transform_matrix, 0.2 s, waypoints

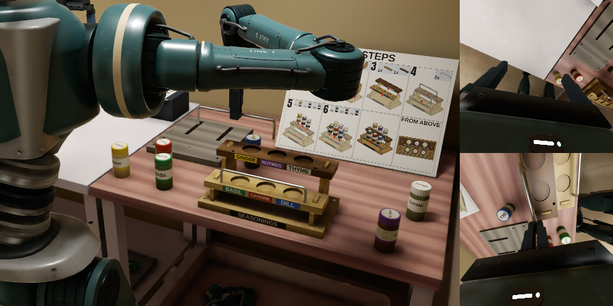R 352 -333 1005, 0 1 -100, -97 25 0, 4. L 484 111 1119, 0 0 -100, 0 -100 0, 110. Base. Camera -719 -487 1446, 88 14 -45, 16 -99 2
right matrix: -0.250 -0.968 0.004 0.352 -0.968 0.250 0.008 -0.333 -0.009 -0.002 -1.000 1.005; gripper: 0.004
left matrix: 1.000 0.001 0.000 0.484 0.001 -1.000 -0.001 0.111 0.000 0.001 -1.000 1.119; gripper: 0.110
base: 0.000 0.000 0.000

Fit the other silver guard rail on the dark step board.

right matrix: -0.259 -0.966 -0.003 0.292 -0.966 0.259 0.005 -0.410 -0.004 0.004 -1.000 1.004; gripper: 0.000
left matrix: 1.000 0.001 0.000 0.484 0.001 -1.000 0.000 0.111 0.000 0.000 -1.000 1.119
base: -0.001 0.000 0.000
